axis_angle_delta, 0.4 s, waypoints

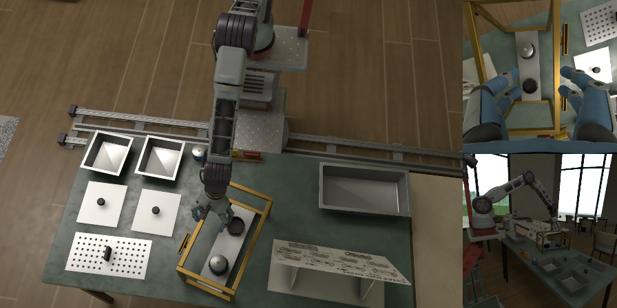R 834 -48 266, 26 -7 -96, -29 -96 -1, 65, tips 19 -40 147, 18 41 146, -18 41 146, -18 -40 146. Base. Camera 1267 83 1607, -45 -7 -89, -14 99 0

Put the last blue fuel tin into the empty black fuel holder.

position: -14.7 -3.5 -1.4; rotation: 0.15 0.11 -0.98 17.3; gripper: 6.6; thumb: 0.0 0.0 0.0; index: 0.0 0.1 0.0; middle: 0.0 0.1 0.0; ring: 0.0 -0.1 0.0
base: 0.0 0.0 0.0
